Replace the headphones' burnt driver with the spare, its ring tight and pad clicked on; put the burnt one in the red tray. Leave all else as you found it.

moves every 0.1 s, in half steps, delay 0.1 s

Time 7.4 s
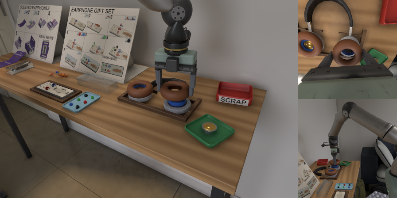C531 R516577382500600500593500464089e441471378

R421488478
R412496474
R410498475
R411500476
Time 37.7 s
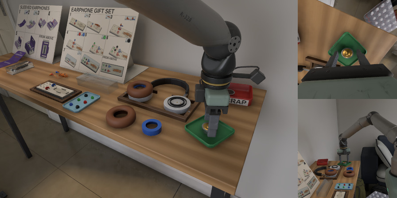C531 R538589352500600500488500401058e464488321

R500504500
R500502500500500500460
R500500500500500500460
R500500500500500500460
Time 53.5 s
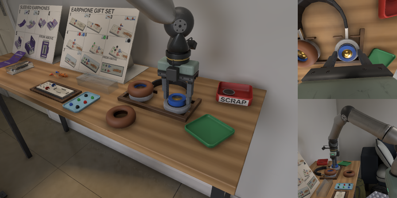C531 R519585382500600500595500468066e444475377

R500500500501398502500
R500500500501398502500
R500498500500398500500
R500498500500398500500
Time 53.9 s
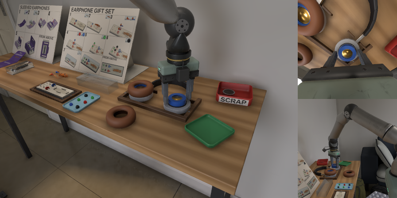C531 R519585382500600500589500545066e447473370

R500500500500398500500
R500502500500398500500
R500500500500398500500
R500500500500398500500
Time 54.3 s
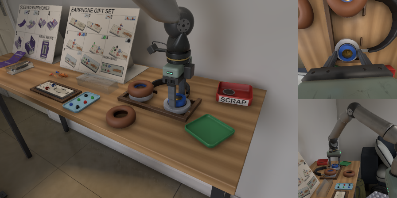C531 R519585382500600500530500595066e450471363

R500500500500398500500
R500500500500398500500e515500459
R500500500500398500500
R500498500500398500500
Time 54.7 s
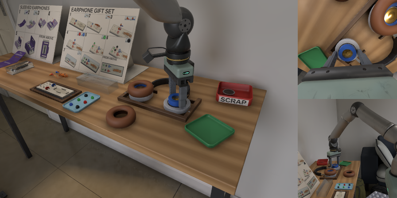C531 R519585382500600500453500588066e452471355

R500500500500398500500
R500500500500398500500
R500500500498398501500
R500500500498398501500
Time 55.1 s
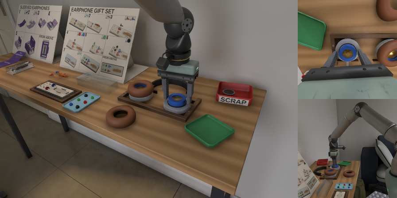C531 R519585382500600500404500529066e455472348

R500500500500398500500
R500500500501398502500
R500502500501398502500
R500502500500398500500
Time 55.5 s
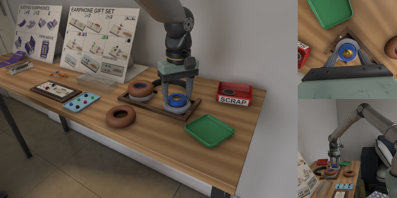C531 R519585382500600500413499452066e458475341

R498500501500398500500
R500500500500398500500
R502500499502398499500
R500500500500398500500
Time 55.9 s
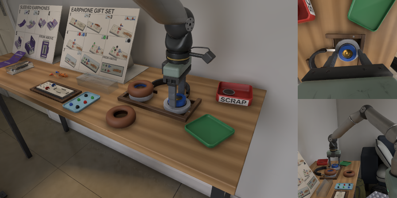C531 R519585382500600500473500404066e460477335

R500500500500408500500
R500500500500424500500
R499500498500450500500
hold
